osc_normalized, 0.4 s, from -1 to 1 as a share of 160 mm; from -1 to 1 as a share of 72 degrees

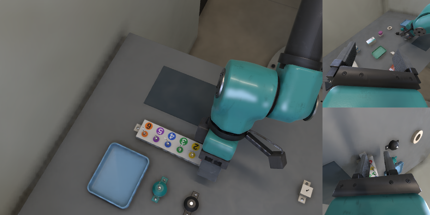R 840 110 41, 43 26 -86, 74 45 50, 38. L 560 337 293, 97 -7 -25, -17 -89 -42, 94. Camera 968 187 656, -17 -35 -92, -83 55 -6

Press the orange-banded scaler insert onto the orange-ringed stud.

[0.022, -0.138, -0.001, 0.000, 0.000, 0.000, 0.23, 0.002, -0.002, 0.000, 0.000, 0.000, 0.000, -1.00]
